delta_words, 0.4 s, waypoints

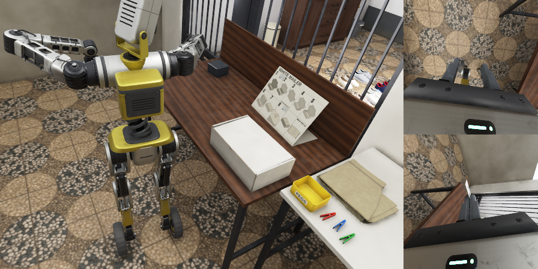R -284 794 1526, -35 37 86, -14 -93 35, 0. L -489 802 1314, -6 98 16, 93 0 38, 50. Base. Camera 1824, 5 64 76, 100 -8 0

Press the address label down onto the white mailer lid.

R right 0 L right 0 B381500500
